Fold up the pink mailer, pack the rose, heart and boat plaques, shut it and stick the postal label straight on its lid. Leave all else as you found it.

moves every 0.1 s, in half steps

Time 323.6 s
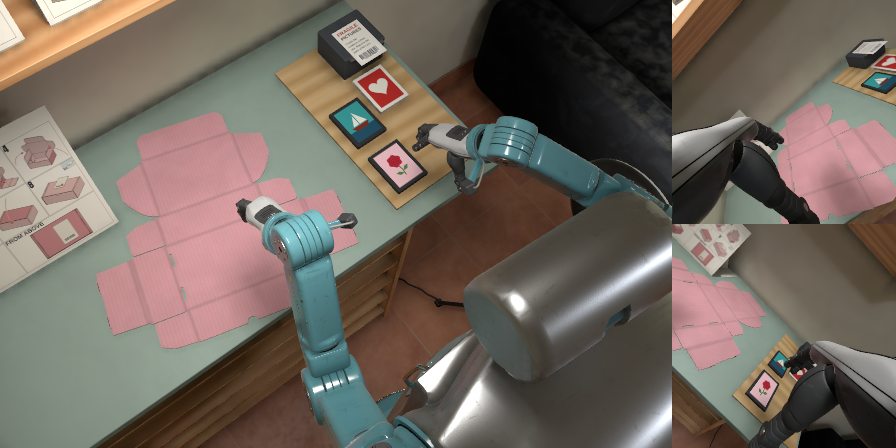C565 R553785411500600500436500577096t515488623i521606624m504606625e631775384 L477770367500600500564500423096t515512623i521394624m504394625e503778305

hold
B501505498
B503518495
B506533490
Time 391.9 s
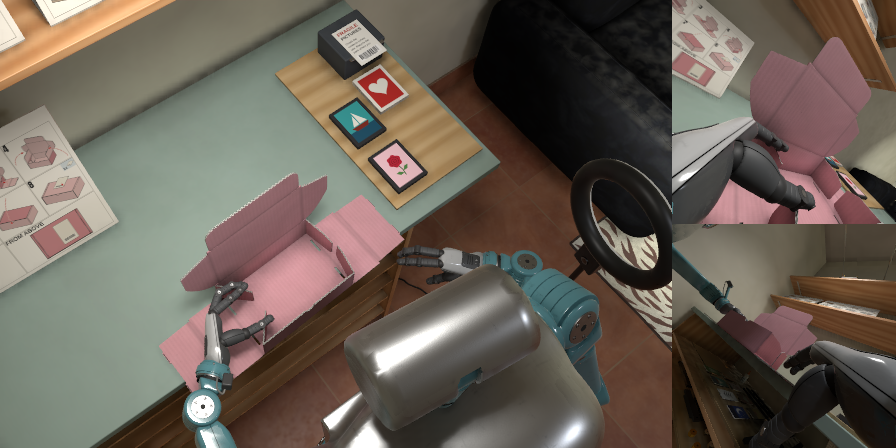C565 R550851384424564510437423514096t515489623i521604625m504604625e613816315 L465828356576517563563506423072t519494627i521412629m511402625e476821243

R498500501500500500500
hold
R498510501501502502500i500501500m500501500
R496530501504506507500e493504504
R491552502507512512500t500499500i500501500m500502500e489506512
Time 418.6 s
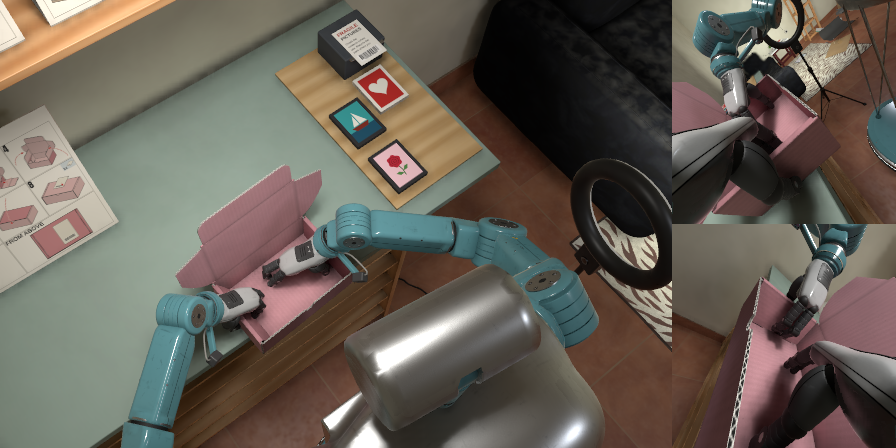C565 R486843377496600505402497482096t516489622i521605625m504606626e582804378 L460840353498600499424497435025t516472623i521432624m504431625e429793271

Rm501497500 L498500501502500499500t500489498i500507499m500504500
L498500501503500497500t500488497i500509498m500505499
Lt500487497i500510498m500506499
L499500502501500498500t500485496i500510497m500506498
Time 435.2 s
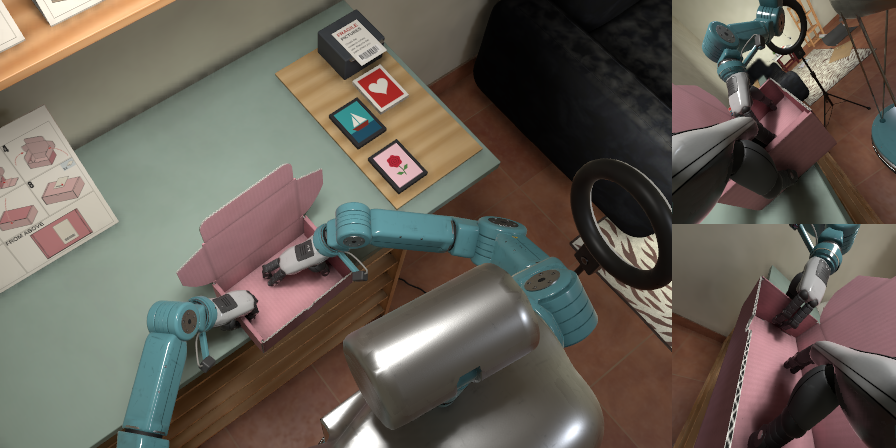C565 R486842378497600505402498482096t518492623i521605625m505607626e582803379 L458838352501600501424502435004t515462623i521444624m505444622e428792268

R501420502t498498501m500499501 L497494503t500476489i499508497
R503406505t497496500m499500499 L485500517499504502500
R510412509t497497500 L475500533499506502500
R531432525t498498500 L469500539500506500500
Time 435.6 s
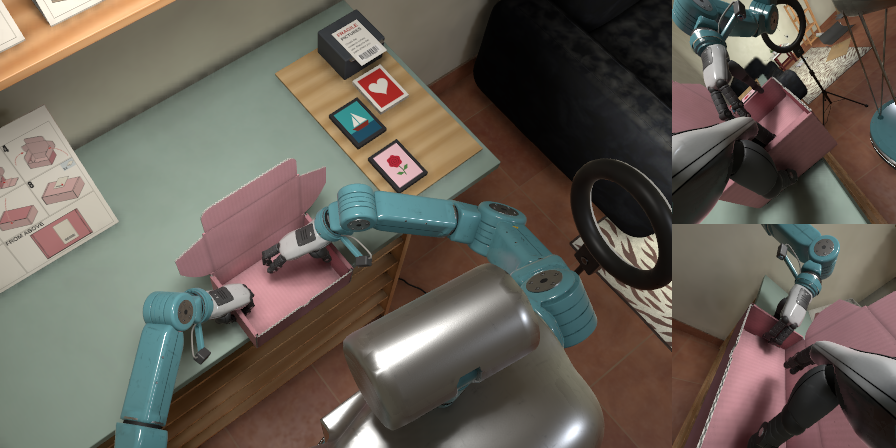C565 R487823379497600505402497482096t516489623i521604625m504606626e580798384 L455837355500600500422500437004t515462622i521444624m505443622e428791272

R552456538 L469502539500506500500
R570476549 L469500539500506500500
R578486556 L471500538500504500500
R581490561 L481500524
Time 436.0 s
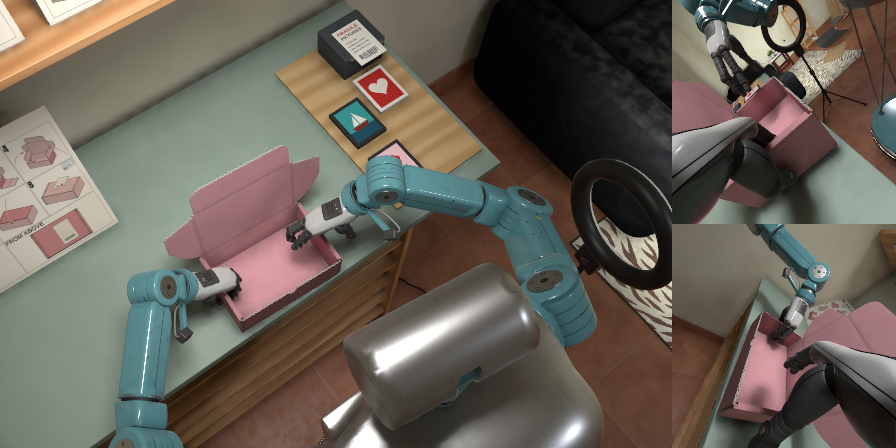C565 R501816389497600505402497482096t515488623i521604625m504606626e593792388 L448837364501600500420501440004t515462622i521443624m505443622e430789282

R578490558
R566492548 L499500502501500502500
R549494535
R526498519
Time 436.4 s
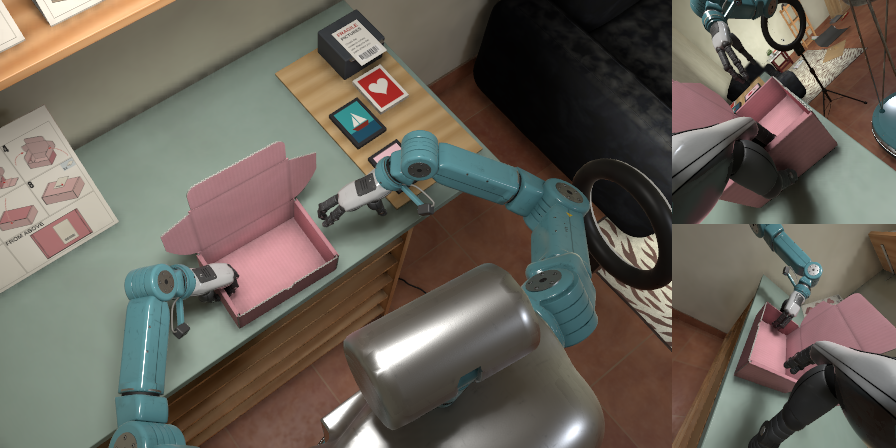C565 R515814399496600504402497482096t515488623i521604625m504606626e607787389 L447837365500600500420500441004t515462622i521443624m505443622e430789283

hold
hold
R500500500
Lt501477490m499512493
hold
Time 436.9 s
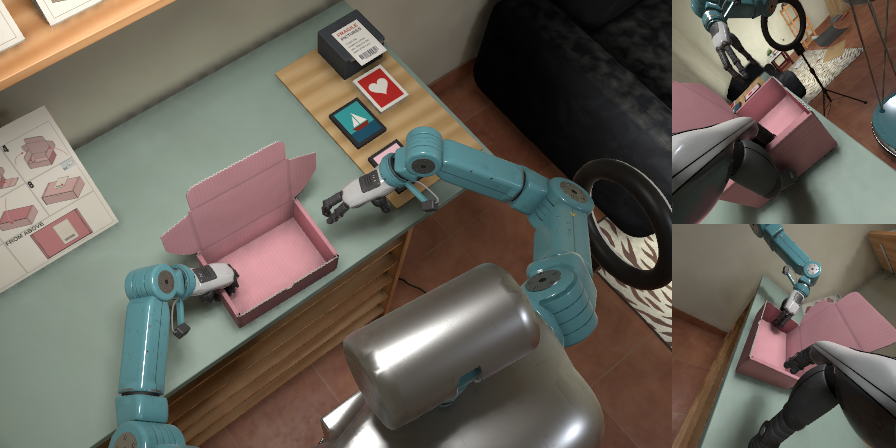C565 R516814400497600504402498482096t515488623i521604625m504606626e607786389 L447837365500600500420500441004t515462623i521444624m505443622e430789283

L501500498
R501500498
hold
hold
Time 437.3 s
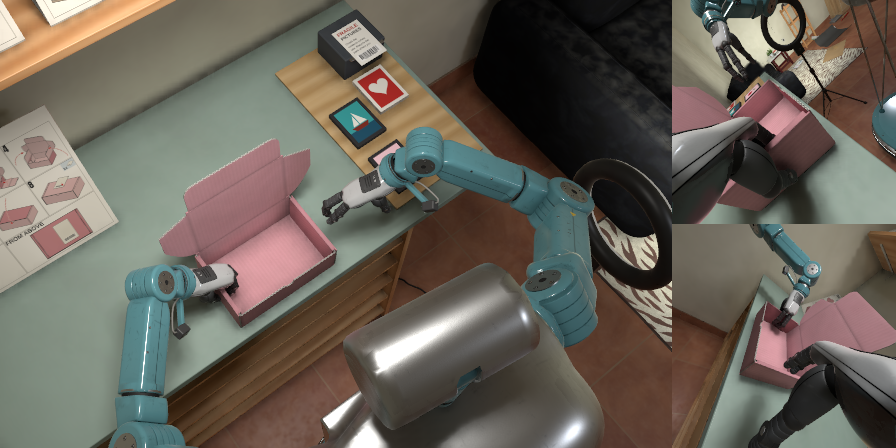C565 R516814400497600504402498482096t515488623i521604625m504606626e607786389 L448837365500600500420500441004t515462623i521443624m503443622e430789282

hold
B501497503
B504489511
L499500502 B509477522
B514466533
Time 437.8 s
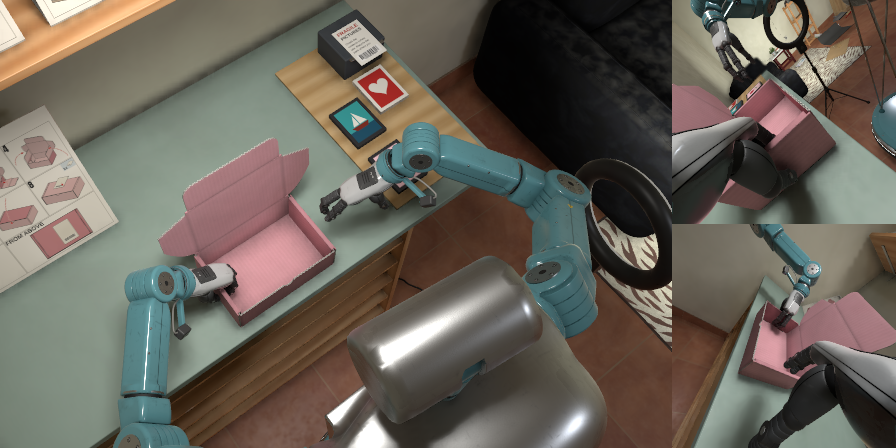C565 R515814403497600504402498478096t515488623i521604625m504606626e607786395 L447837365500600500422500438004t514462623i521443624m503443622e433789283

B518457542
B521450549
B523445554
B524443556
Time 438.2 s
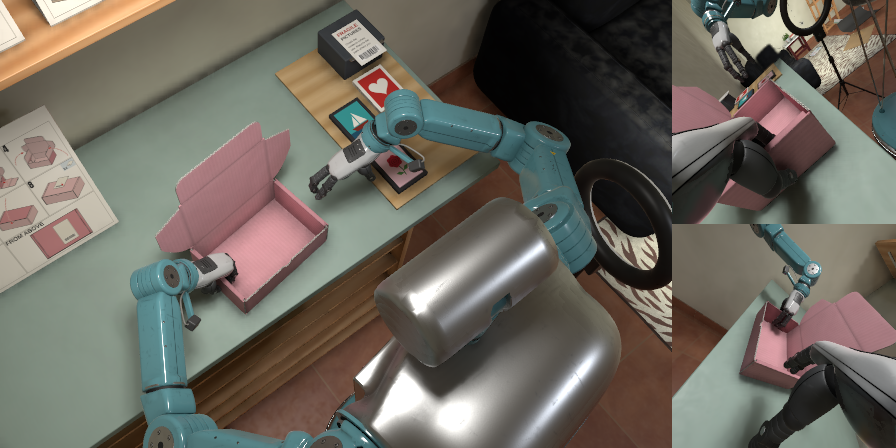C565 R509814418496600504407498464096t515488623i521604625m504606626e600786424 L447837371500600500432500427004t514462623i521443624m503443622e445789287

B523444556
B522448553
B520454547
B516461539
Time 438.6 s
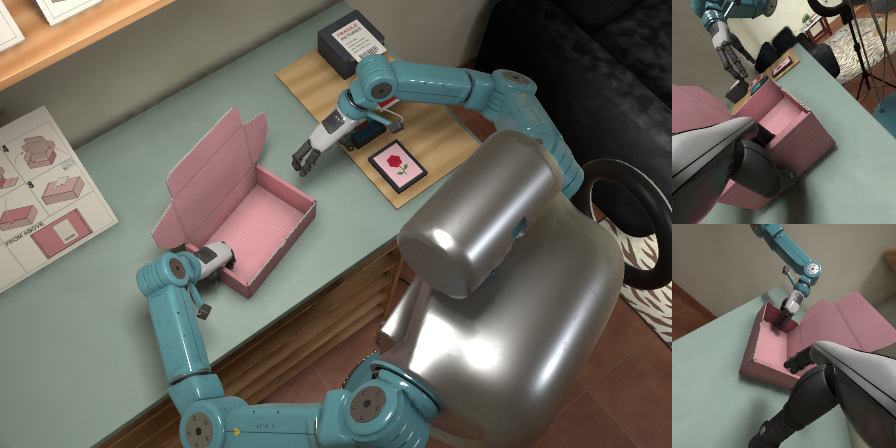C565 R499814433496600503414498449096t515488623i521604625m504606626e589786453 L446837376500600500445500417004t514462623i521443624m503443622e458789293

B512470529
B507481518
hold
hold
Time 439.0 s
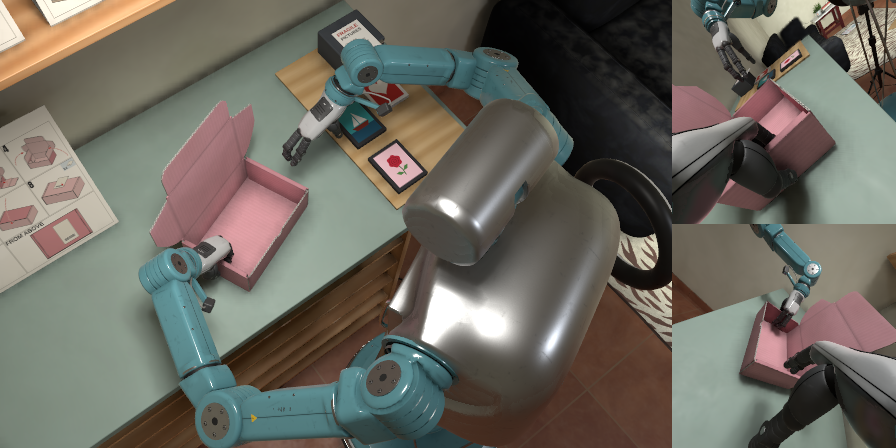C565 R495814439496600502417498444096t515488623i521604625m504606626e583786464 L446837379500600500450500413004t514462623i521443624m503443622e463789296

hold
hold
Li500510496
hold
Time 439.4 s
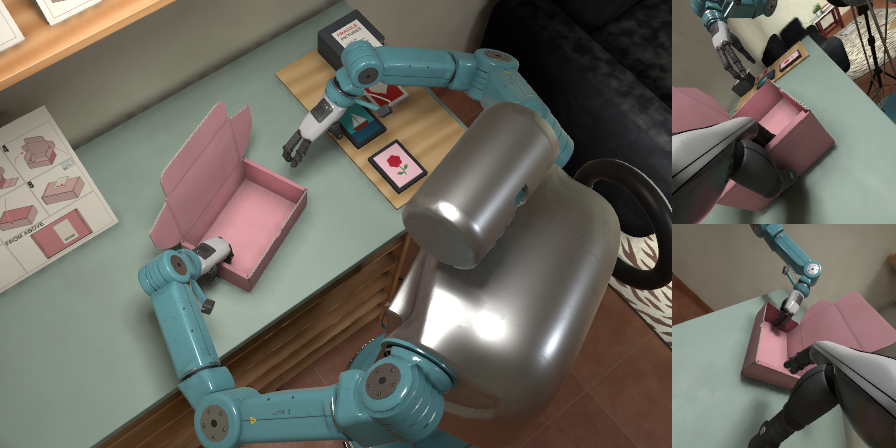C565 R495814438495600503417498444096t515488623i521604625m504606626e583786463 L446837378500600500450500413004t515462623i521443624m503443622e462789296

hold
L499506502495500503500
L499512504493500504500
L499512504490500506500
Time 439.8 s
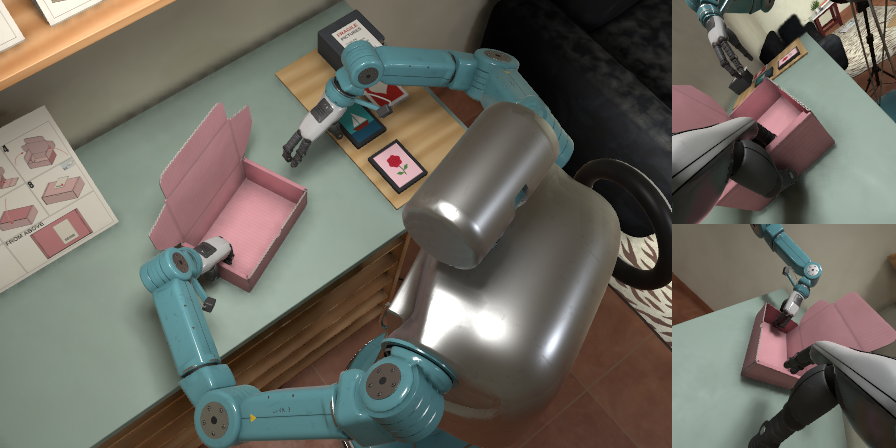C565 R495814438495600503417498444096t515488623i521604625m504606626e583786464 L446839379498600497450497414004t515462623i521443624m503444622e462789297

L498514501490498506500
L498514501490498506500
L499512502492500506500t501482493i499507498m502509496
L498512501t500494498i500502499m501503499
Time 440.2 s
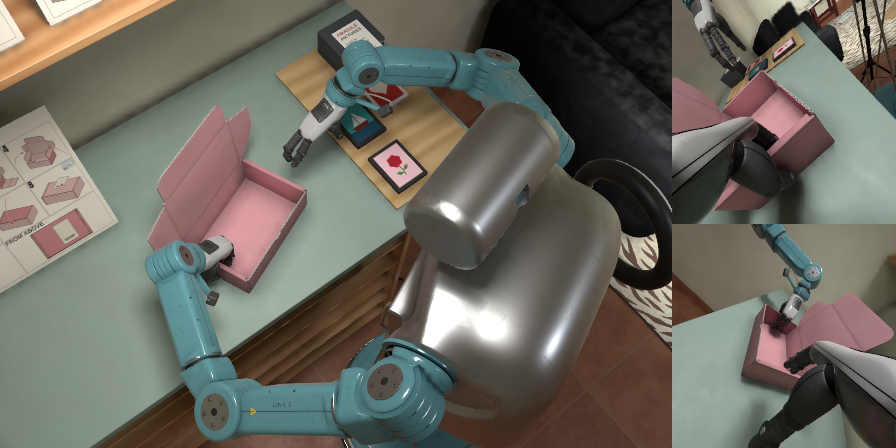C565 R495814438495600503417498444096t515488623i521604625m504606626e583786464 L445840379495599491451490414004t515463623i521444624m503444621e462788300

L498512499498500501500t499500500i500499501m499499501
Lt499501499i500498500m499498500
Lt500501499i500498500m499497500
Lt500501500i500498500m500497500
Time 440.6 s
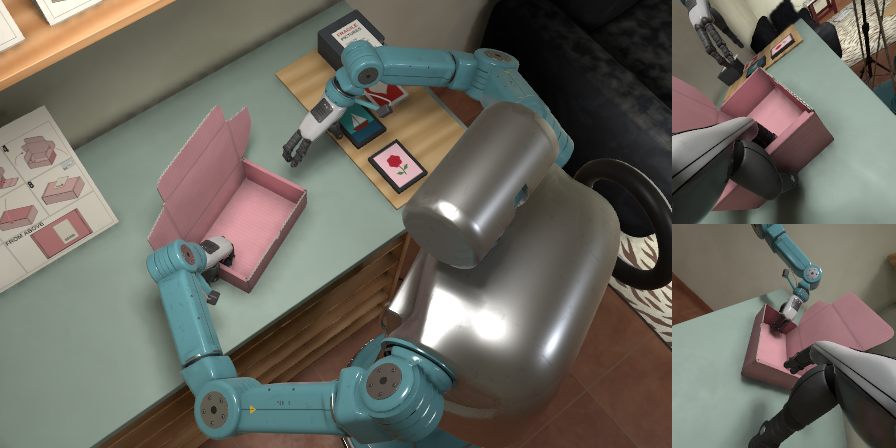C565 R495814438495600503417498444096t515488623i521604625m504606626e583786464 L445842379494599490451488414008t515465623i521442624m503442621e462788300

Lt500503500i500496500m500496500
Li500496500
L500498500t500503500m500499501
R508500500 L500486500502500499500t500504501i500498501m500499502
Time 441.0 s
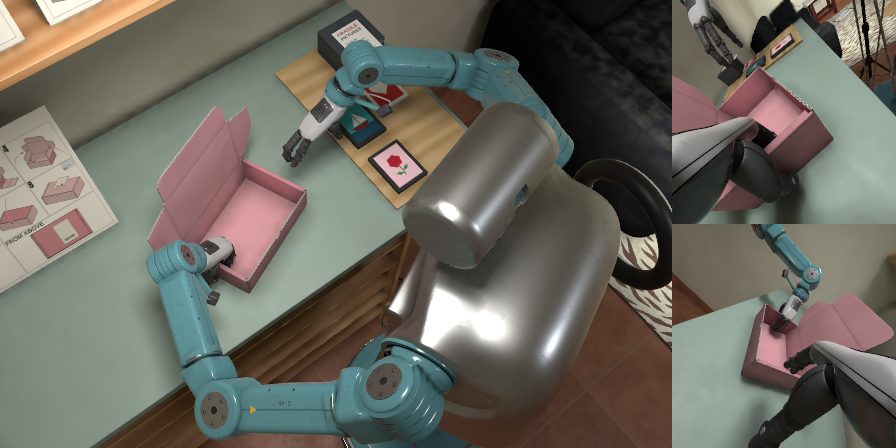C565 R495814438495600503417498444096t515488623i521604625m504606626e583786464 L445842379494599490451488414015t514468623i521437624m503438622e462788300

R518500503 L500470500505500497500i500498501m501498503
R526502505499498498500 L501452498507500496500t501503501i500498501m501497502
R530500504 L498442499510500494500
R534500505 L498438499510500492500m501498501
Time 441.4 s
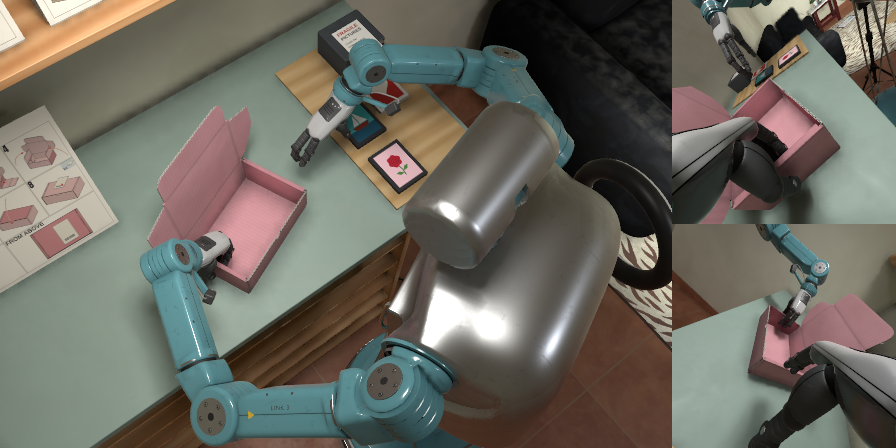C565 R500814439496600502418498443096t515488623i521604625m504606626e588785464 L445832379497600495451494413021t515471624i521435625m504436625e461786297

R534502503499500498500 L499438498508500494500i500499500
R534502505499498498500 L498448491502500499500
R534502505499498498500 L496462484498500501500
R534502505 L494486482493500502500
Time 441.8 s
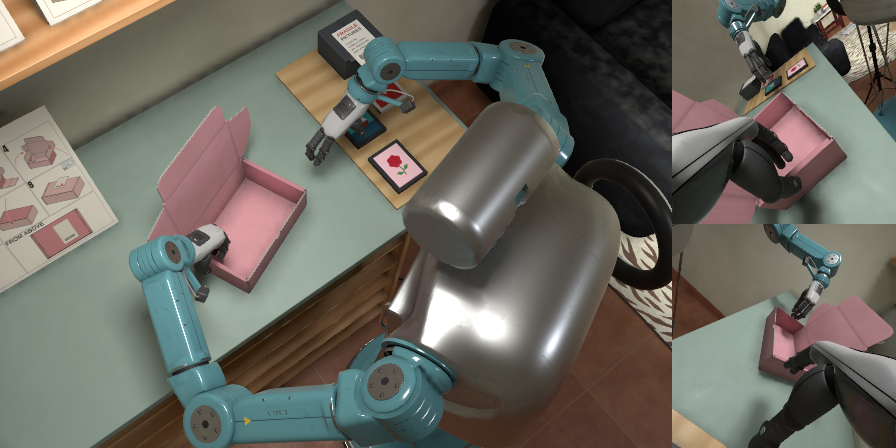C565 R508815440498600501418499443096t515488623i521604625m504606626e596782466 L445821377498600498451497413022t515472624i521434625m504435625e459783295

R534500505499498498500 L491506485493500504500
R534502505 L494520492495500503500
R534502505 L499524498
R536502505499498498500 L500526500
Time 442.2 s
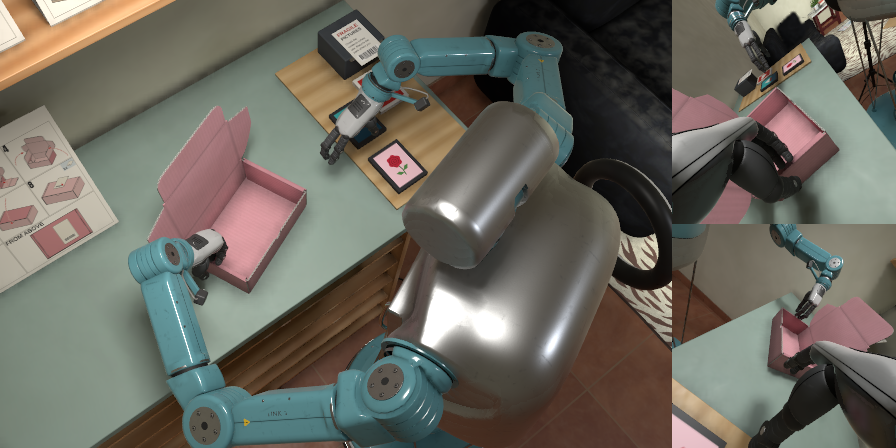C565 R515815441498600501418499442096t515488623i521604625m504606626e604777466 L444823375497600495451494413022t515472624i521435625m504435625e459783294

R534500505 L501528498
R532502504 L499528496
R531502506 L497524495i500496502m499497501
R532502504499498498500 L498510493i500495502m499496501
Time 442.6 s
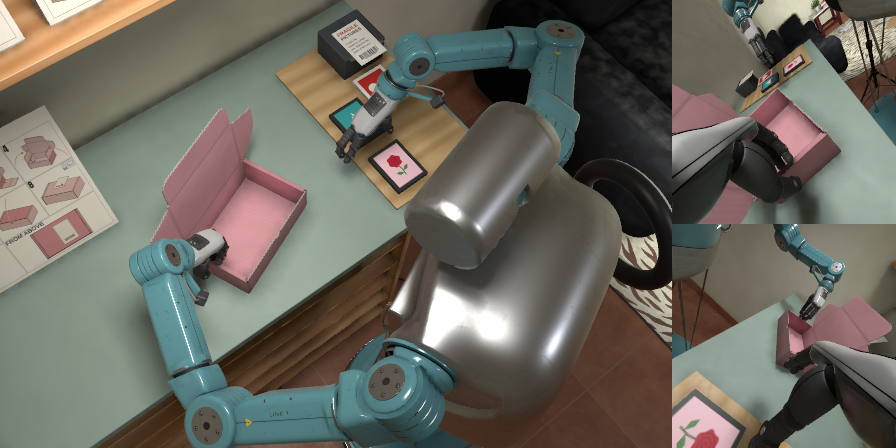C565 R523815442499600500419500442096t515488623i521604625m504606626e612769467 L444824376497600496451495413019t515472624i521438624m504437624e459783294

R532502504 L498492491t500502500i499492502m499493501
R533502507 L499466481498496499500i500492502m500494501
R536500505500498500500 L498438468504494499500t500503500i500494501m500497500
R536500503 L495426457511498499500t500505500i500497500m501497500
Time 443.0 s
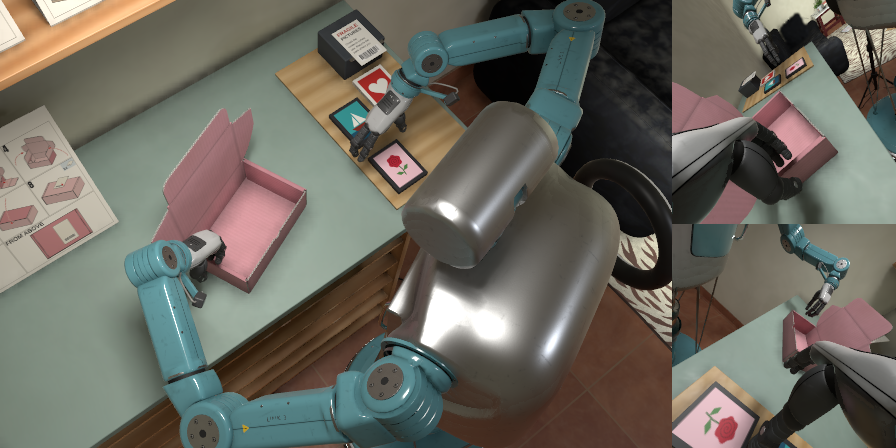C565 R531815443500600500420500440096t515488623i521604625m504606626e618754467 L443817371497600496453495412029t515474624i521429626m504430625e458781290

R534502503 L489430454515504498500t500503500i500500499m500499500
R534502503500498500500 L480436468520516501500t500507500i500496499m500494500e495476465
R534500505 L469440486526530505500t500503501i500499500m500498500
R528500505 L461442498531540508500t500507500i500494500m500494500
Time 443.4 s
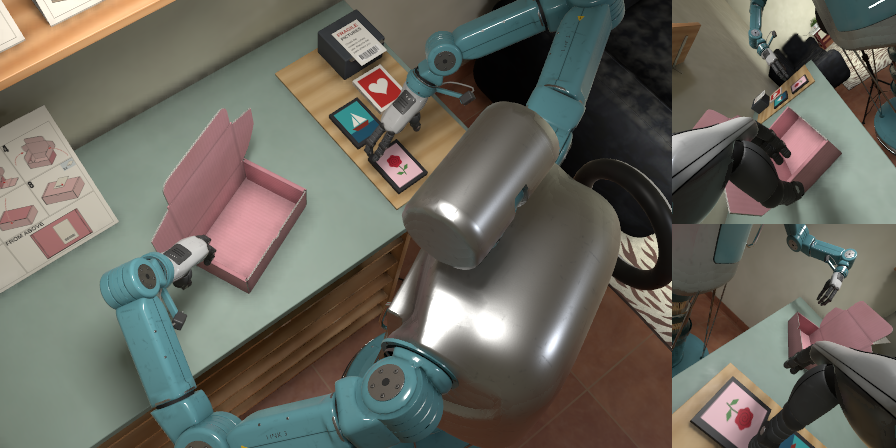C565 R538815443500600500420500440096t515488623i521604625m504606626e618734466 L439802365497599512443508418039t515480624i521426625m504426625e457776283

R519502505 L460444504535546509500t500503500i500498500m500498500
R510502503 L457446505534546511500t500507500i500493500m500493500
L458448503532546511500t500502500i500499500m500499500
R502500501 L464458503529540510500t500506500i500494500m500494500
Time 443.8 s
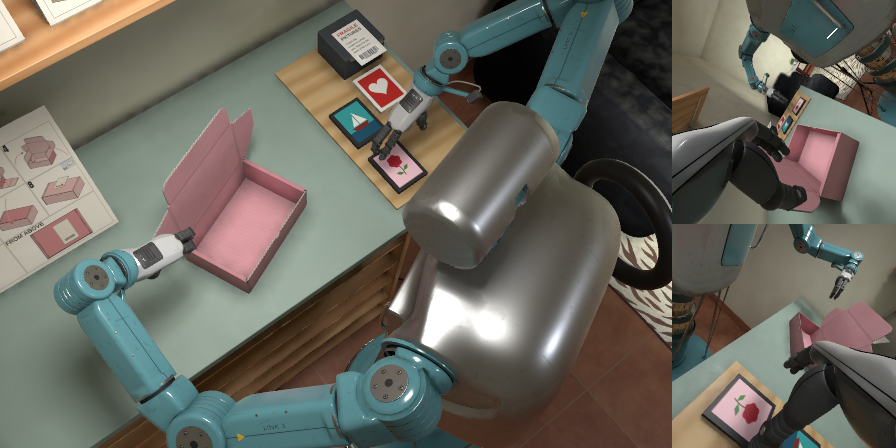C565 R541816444500600500420500440096t515488623i521604625m504606626e619731465 L430790366498593538418520447050t515485624i521421626m504420626e454772290

L473470501521528508500t500508500i500493500m500493500
L484484500511514505500i500493500
hold
hold
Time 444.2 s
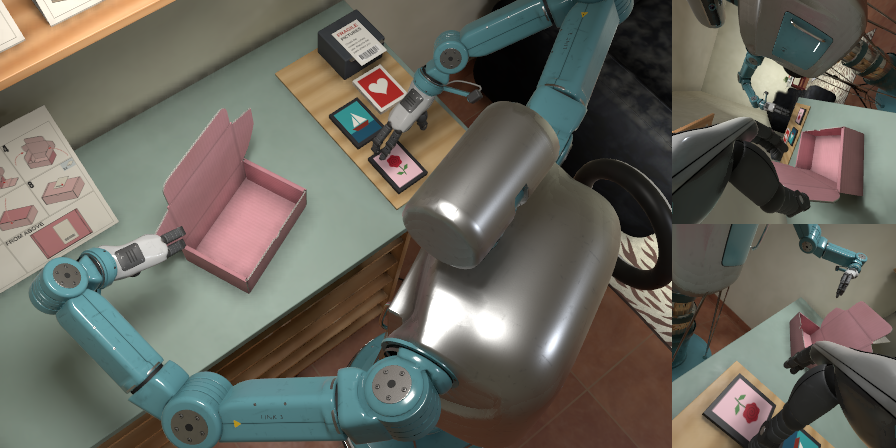C565 R541816444500600500420500439096t515488623i521604625m504606626e619731465 L426785367501588547411522460063t515492624i521414626m504414626e453768295

hold
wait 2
R499500498
hold
hold
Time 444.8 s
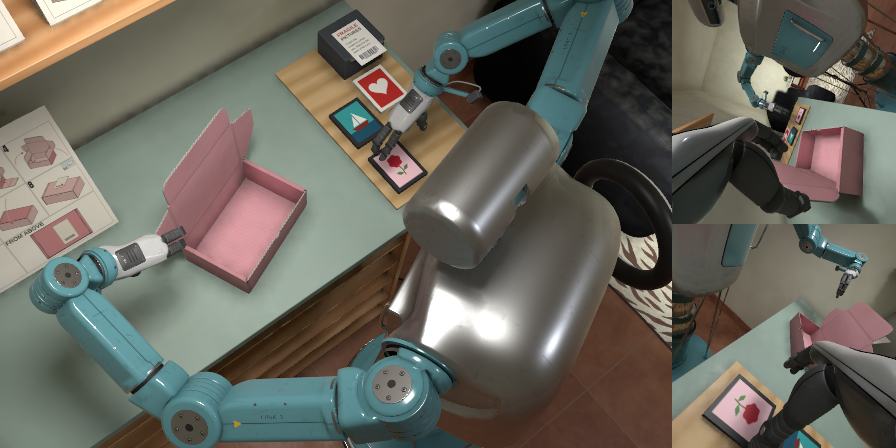C565 R541816444500600500420500439096t515488623i521604625m504606626e619731465 L426786367500588547411522460064t515493624i521414626m504414625e453768295

hold
R500520500
R500542500
R500562500
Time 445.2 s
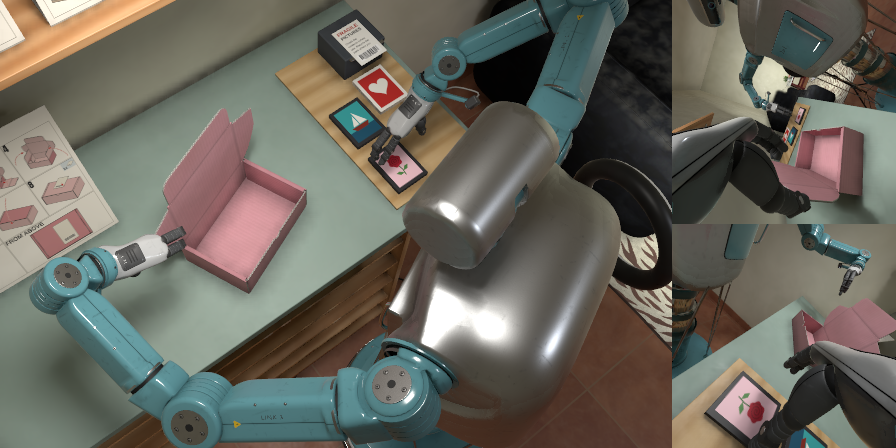C565 R541822444500600500420500439096t515488623i521604625m504606626e619735466 L426786367500588547411522460064t515493624i521414626m504414625e453768295

R500574500
R501572498
R501562498
R500550500
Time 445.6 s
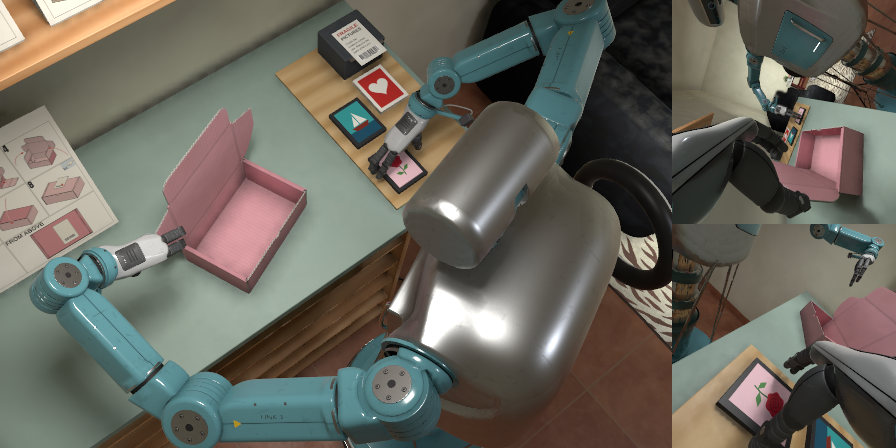C565 R541837444500600500420500439096t515488623i521604625m504606626e619751467 L426786367500588547411522460064t515493624i521414626m504414625e453768295

R502540501
R502524501
R500508500
hold
Rt500505502i500497501m500498500
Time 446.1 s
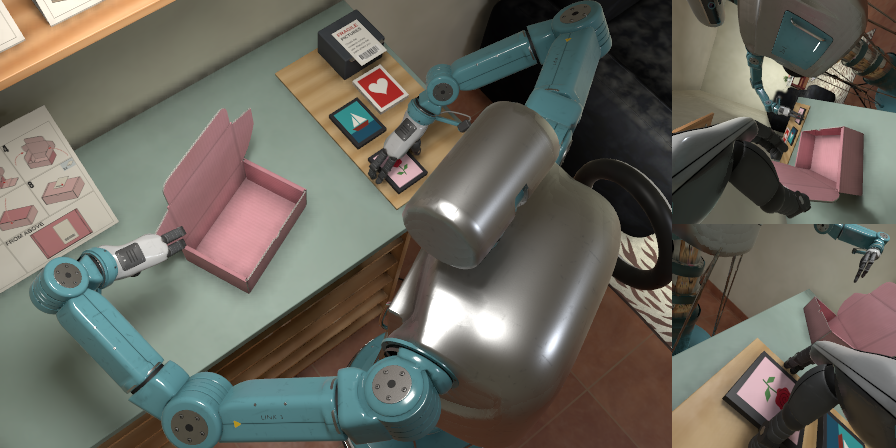C565 R541841444500600500420500439096t515488623i521604625m504606626e620757466 L426786367500588547411522460064t515493624i521414626m504414625e453768295

Rt500510502i500491501m500492500
Rt500513501i500489501m500489500
Rt500510500i500490500m500489500
Rt500502500i500501500m500501500
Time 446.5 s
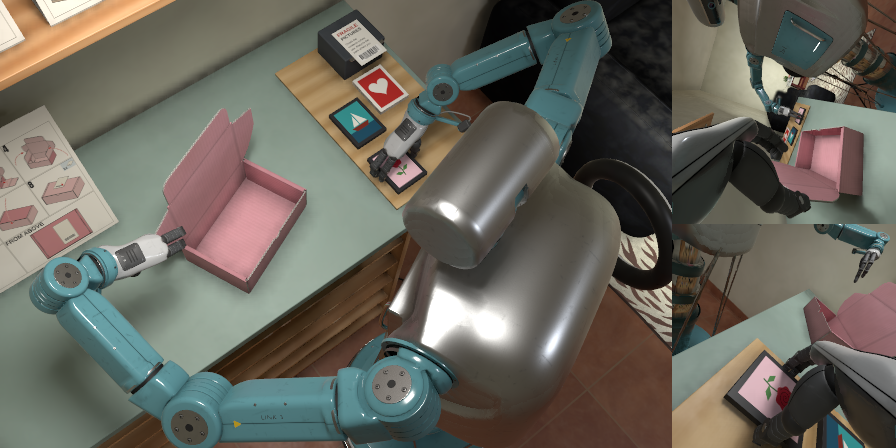C565 R541841444500600500420500439082t515499625i521595626m504596626e620757466 L426786367500588547411522460064t515493624i521414626m504414625e453768295

Rt500511502i500494501m500501500
Rt501522502i500487502m500497500
Rt501524501i499483502m500493500
Rt501524500i499481501m500491500
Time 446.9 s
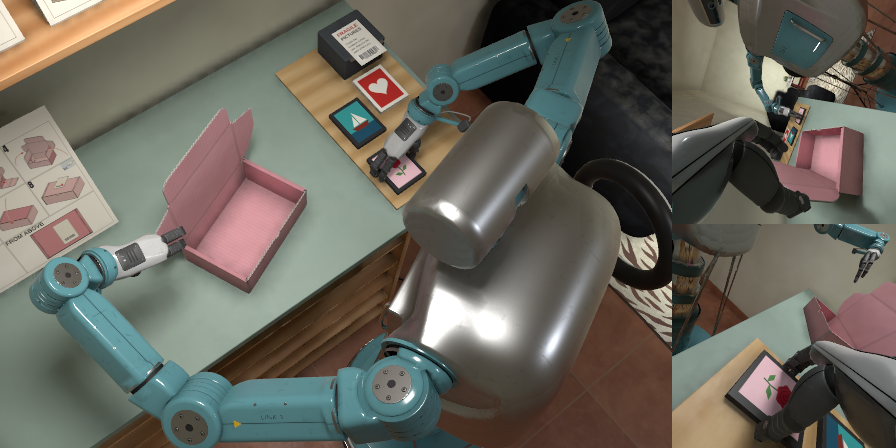C565 R541841444500600500420500439080t515502626i521596626m504597625e620757466 L426786367501588547411522460064t515493624i521414626m504414625e453768295

Ri499480501
hold
hold
R502474494
R503446488
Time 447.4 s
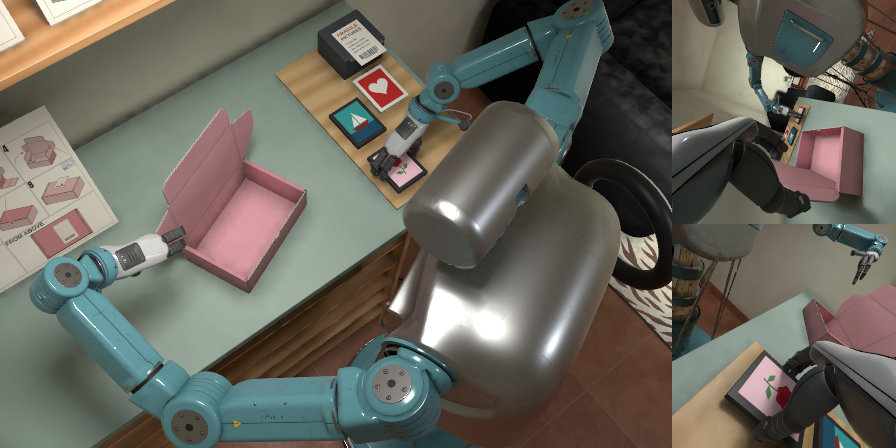C565 R541837443500600500420500439079t515501625i521595626m504596626e620754467 L426786367501588547411522460064t515493624i521414626m504414625e453768295

R504420486
R499406489
R483414493500498500500
R466434495498494499500
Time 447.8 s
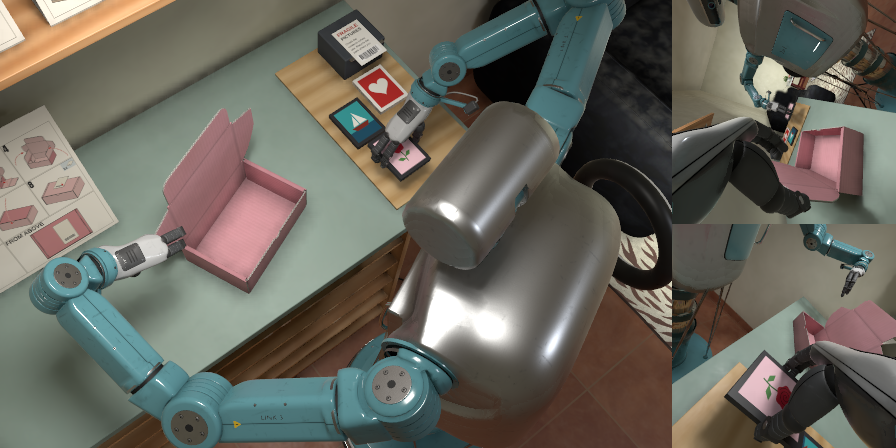C565 R539819441500600501421500438079t515501625i521595626m504596626e618736467 L426786367500588547411522460064t515493624i521414626m504414625e453768295

R457462499498492499500
R454486502500492500500
R451496506500494500500
R445496506500494500500
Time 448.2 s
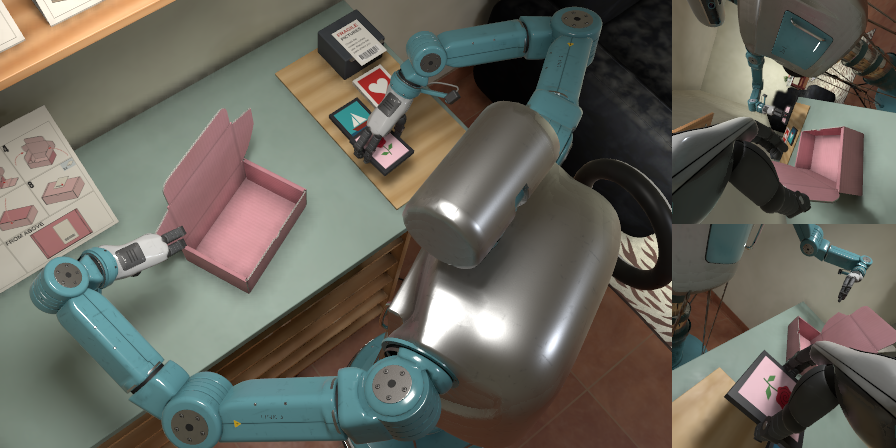C565 R528815441500600500425499434079t515501625i521595626m504596626e617761467 L426786367500588547411522460064t515493624i521414626m504414625e453768295

R424498505500490500500
R403502506500486500500
R393502505500484500500
R392500503502484501500
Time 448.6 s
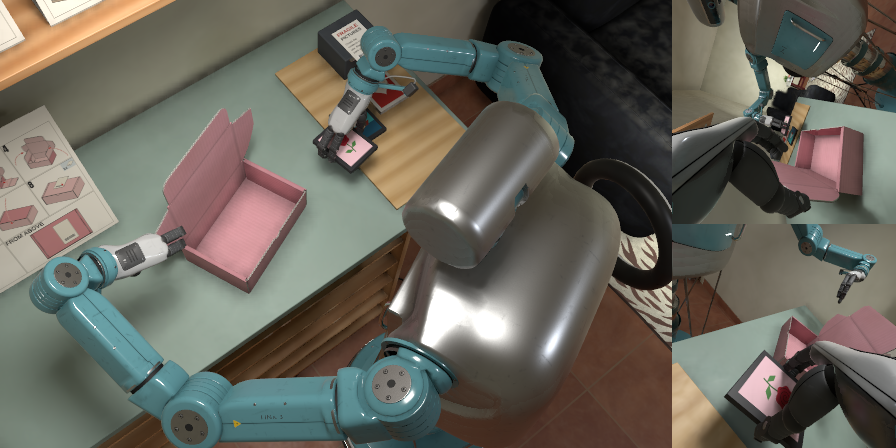C565 R508815442500600499432499427079t515501625i521595626m504596626e594783465 L426786367500588547411522460064t515493624i521414626m504414625e453768295

R395498499502486501500
R398500494502486501500
R404502479501488502500
R413504463501488502500
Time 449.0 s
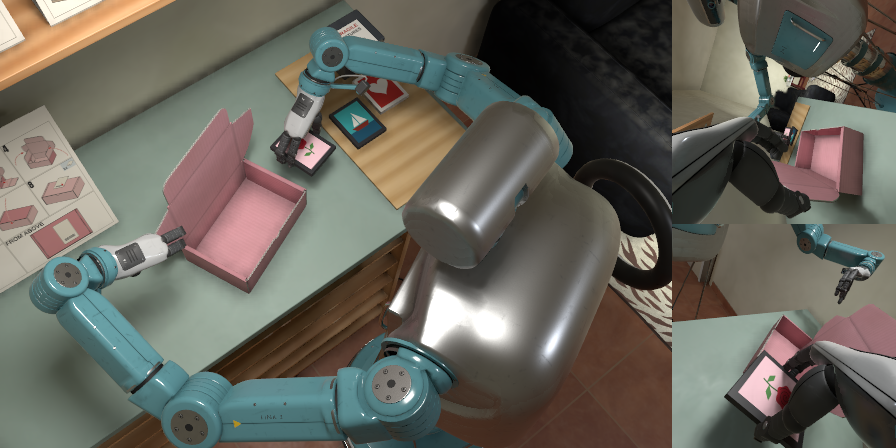C565 R488815440500600500439500421079t515501625i521595626m504596626e568786461 L426786367500588547411522460064t515493624i521414626m504414625e453768295

R424506443502490501500
R432506428500492500500
R436506419499492502500
R440508414499492502500
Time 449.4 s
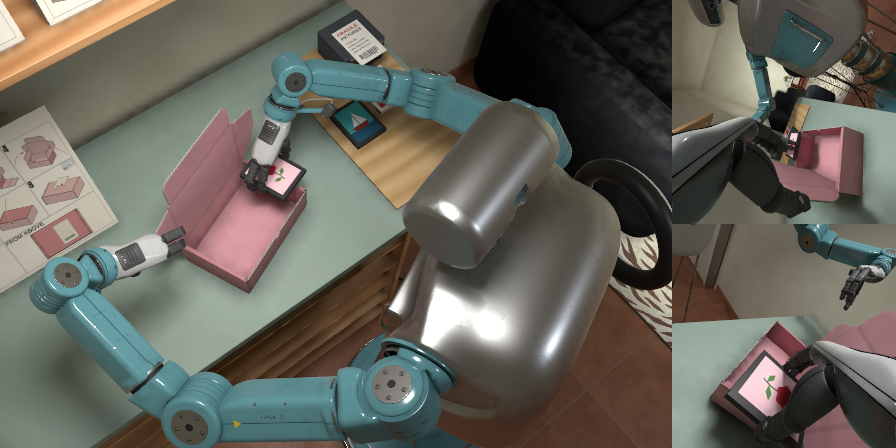C565 R471817423501600500446500416079t515501625i521595626m504596626e551787453 L426786367500588547411522460064t515493624i521414626m504414625e453768295

R441508410499494502500
R442508412499494502500
R450506429501494502500
R464504447502496501500
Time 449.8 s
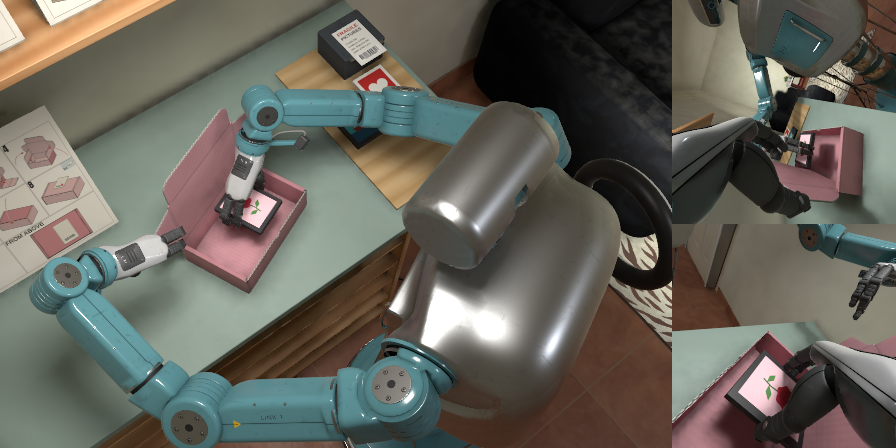C565 R460819406500600500450501413079t515501625i521595626m504596626e538786442 L426786367500588547411522460064t515493624i521414626m504414625e453768295

R480500472499498502500
R494500490
hold
hold
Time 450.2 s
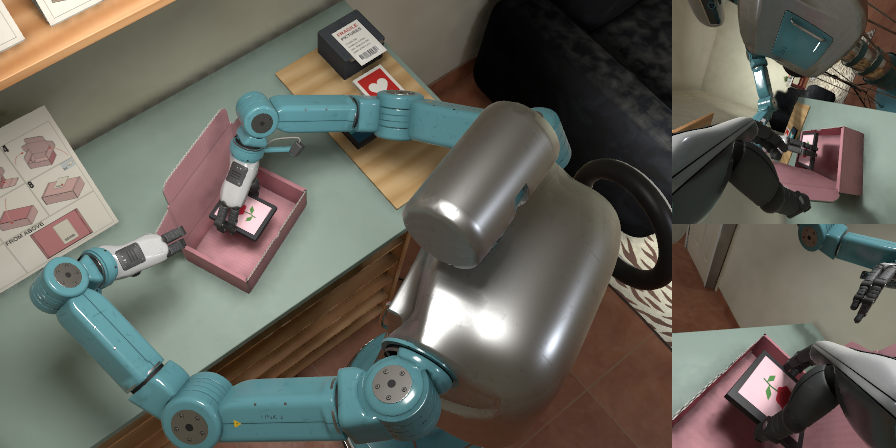C565 R458819404500600500450500413079t515501625i521595626m504596626e535786439 L426786367500588547411522460064t515493624i521414626m504414625e453768295

R500520500
R500542500
R500562500
R500572500
